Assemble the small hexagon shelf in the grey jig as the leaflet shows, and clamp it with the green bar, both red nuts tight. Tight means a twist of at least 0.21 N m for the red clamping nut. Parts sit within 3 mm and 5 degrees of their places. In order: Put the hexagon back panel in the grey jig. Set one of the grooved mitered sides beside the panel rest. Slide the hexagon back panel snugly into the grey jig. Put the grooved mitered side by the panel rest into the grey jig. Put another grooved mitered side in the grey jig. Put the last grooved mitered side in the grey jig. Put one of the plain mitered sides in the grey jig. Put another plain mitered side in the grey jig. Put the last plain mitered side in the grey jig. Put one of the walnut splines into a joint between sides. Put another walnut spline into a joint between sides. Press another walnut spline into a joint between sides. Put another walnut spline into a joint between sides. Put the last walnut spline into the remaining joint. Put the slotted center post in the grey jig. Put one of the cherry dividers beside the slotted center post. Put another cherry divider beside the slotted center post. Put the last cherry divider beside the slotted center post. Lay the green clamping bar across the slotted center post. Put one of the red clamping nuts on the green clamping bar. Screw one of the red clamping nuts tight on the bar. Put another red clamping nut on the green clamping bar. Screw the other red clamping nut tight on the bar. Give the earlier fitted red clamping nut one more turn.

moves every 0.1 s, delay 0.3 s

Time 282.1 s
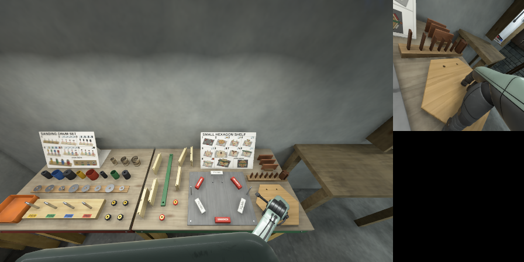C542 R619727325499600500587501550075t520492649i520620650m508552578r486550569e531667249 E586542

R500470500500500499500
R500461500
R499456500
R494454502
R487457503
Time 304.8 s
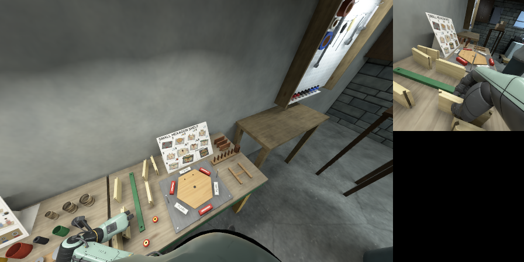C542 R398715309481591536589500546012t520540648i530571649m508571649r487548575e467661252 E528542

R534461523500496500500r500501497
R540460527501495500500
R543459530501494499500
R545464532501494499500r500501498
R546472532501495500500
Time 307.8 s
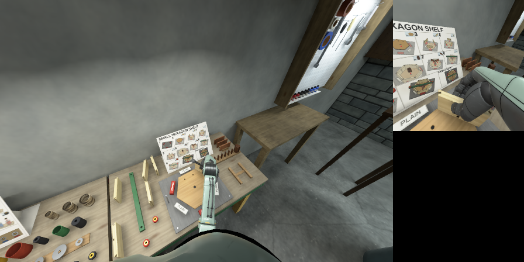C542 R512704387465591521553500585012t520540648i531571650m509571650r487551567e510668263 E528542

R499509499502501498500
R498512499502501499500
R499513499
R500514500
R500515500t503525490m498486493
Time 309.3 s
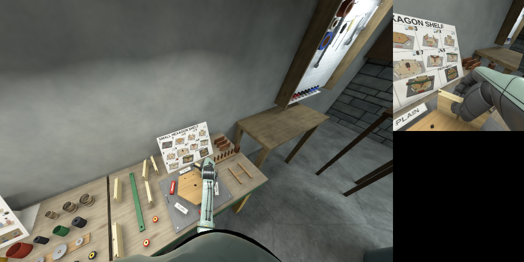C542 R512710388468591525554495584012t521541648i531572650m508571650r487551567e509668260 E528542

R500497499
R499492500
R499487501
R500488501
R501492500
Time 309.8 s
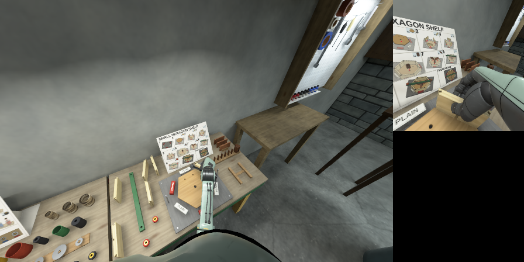C542 R512707386470591527553492584012t520540648i531571650m508571650r487551567e509669258 E528542

hold
R500499500
hold
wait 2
R501504500499500500500
R501509501498500500500
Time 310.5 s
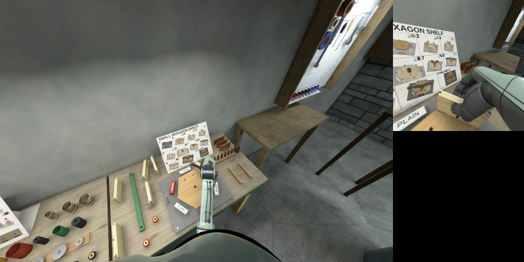C542 R512704386470591527553492584012t520540648i531571650m508571650r487551567e509668258 E528542

R500511501498499500500
R500512500
R500515499
R499515499
R500513498
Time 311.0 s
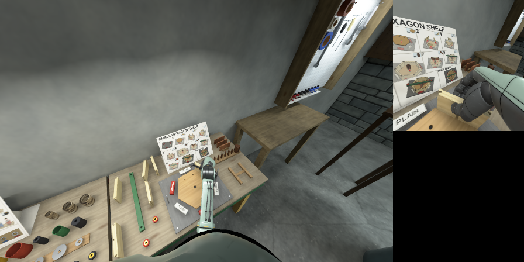C542 R512708387470592525553494585012t520540648i531571650m508571650r487551567e509668259 E528542

R500512498
Rt501525491m500488495
hold
hold
R500509497499501499500
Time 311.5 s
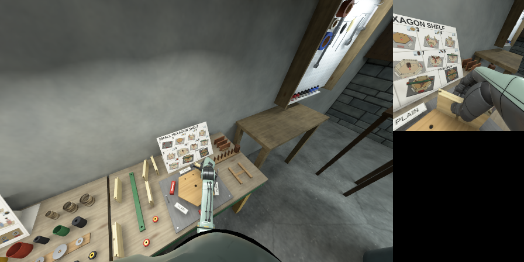C542 R512710388469592526553493585012t521540648i531571650m508571649r487551567e509668260 E528542

R500507497499500498500
R501505497
R501503497500500499500
R500502497501500499500
R499501498501500498500
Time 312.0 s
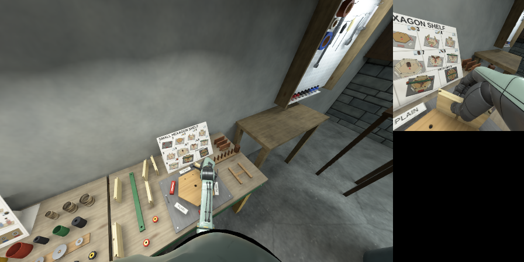C542 R512709387471592526552492585012t522540648i531572650m509571650r487551567e509668259 E528542

R499500499
R498498500
R499492501
R499487501
R500489500
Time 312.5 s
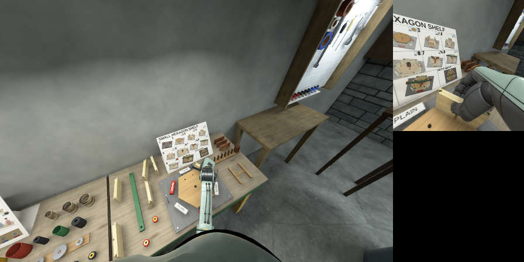C542 R512708386472592528552490585012t521540648i531572650m509571650r487551567e508669257 E528542

R500492500
hold
hold
hold
R500504500499500499500t502525491m498487493
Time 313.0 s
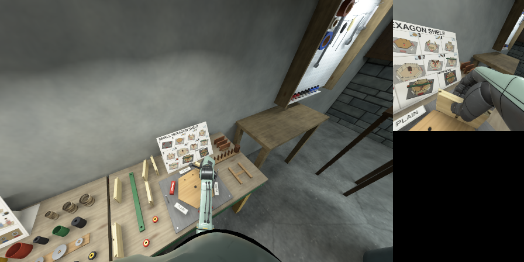C542 R512704386473592527552490585012t521540648i531571650m509571650r487551567e509668258 E528542

R499509500499501498500
R499512500
R500513500
R501515500499500500500
R500515500
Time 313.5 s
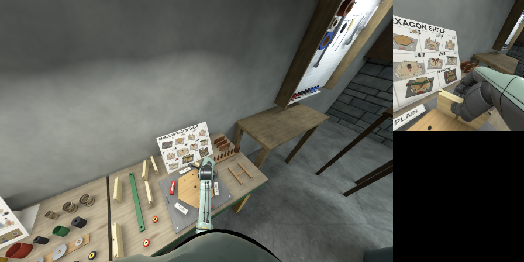C542 R512707387474593527553490584012t521540648i531572650m507571649r487551567e508668258 E528542

R500513499
hold
hold
R501509497499500499500
R501507497499499498500
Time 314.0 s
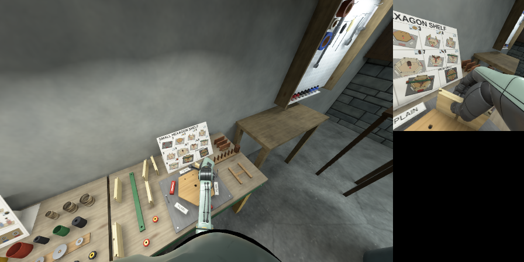C542 R512710388474593527553490584012t522541648i531572650m507571649r487551567e509668259 E528542

R501505498499499498500
R501503498499499498500
R501502498499499498500
R501500499500499498500
R500499499
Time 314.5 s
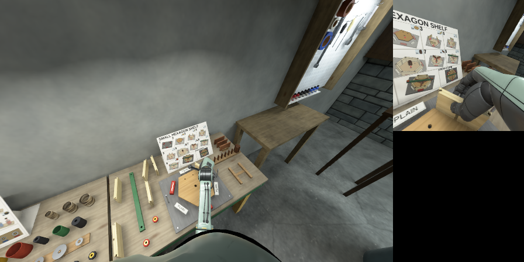C542 R512709387475593527551489585012t522541648i531572650m507571649r487551567e508668258 E528542

R500497499
R500491500499500499500
R500487500
R500489500
R500493500m500488495
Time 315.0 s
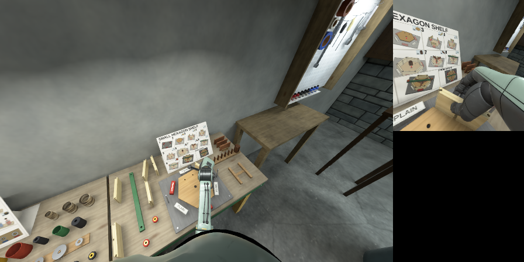C542 R512707386477594527550488586012t522540648i531572650m507571649r487551567e508669258 E528542

hold
hold
hold
R500503501500500501500
R500506501501499502500
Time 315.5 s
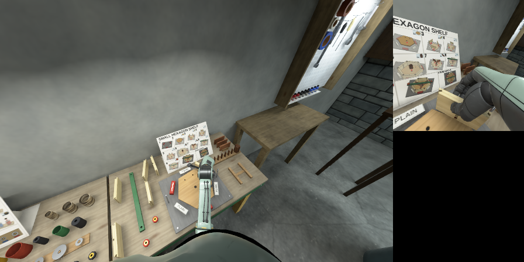C542 R512704386477594526550488586012t522540648i531572650m508571650r487551567e508668258 E528542

R501508500
R501509500
R500510500
R499512500
R499513500
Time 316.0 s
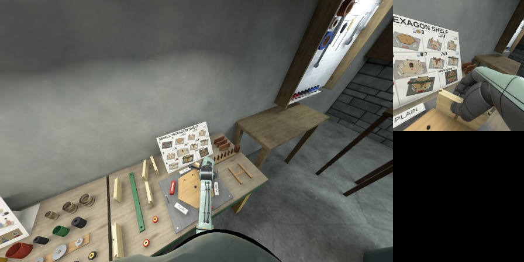C542 R512707387475593527549488586012t522540648i531572650m508571650r487551567e508668258 E528542

R500514499499500500500
R500514498
hold
R501512498
hold
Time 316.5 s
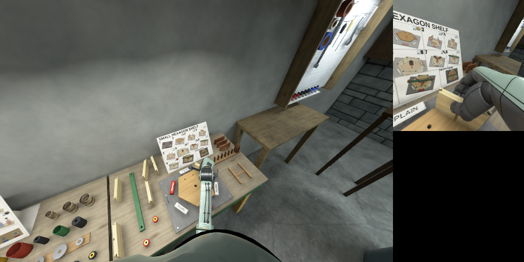C542 R512710388475593528550488586012t523541648i531573650m508571650r487551567e509669259 E528542

hold
R501509497499500499500
R501506496500500499500
R501504496
R501502497501499499500
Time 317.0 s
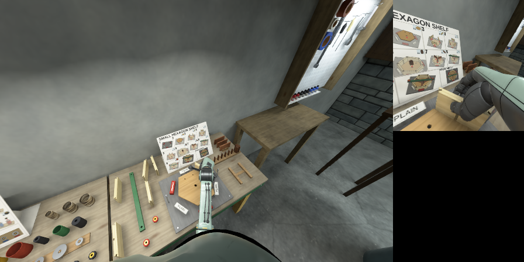C542 R512710388475593528549487586012t523541648i531573651m508571650r487551567e509669259 E528542

R501501497
R501499498
R499495499
R499489500
R500488500
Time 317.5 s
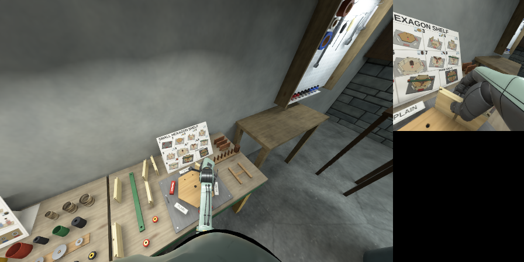C542 R512709386475592529548486586012t523541648i531573650m508571650r487551567e508669256 E528542

R500491500
hold
R500499500
hold
hold
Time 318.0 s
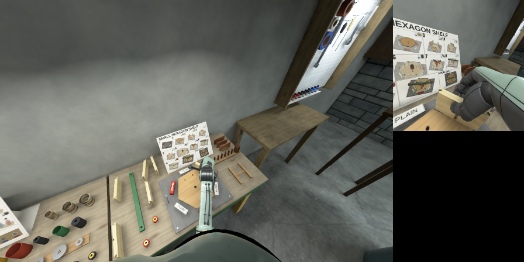C542 R512704386476593529548486586012t522541648i531573650m508571650r487551567e508669256 E528542

R500504500499501499500
R500508500498501498500
R500511500
R500512500
R500513499500501500500
R500514499
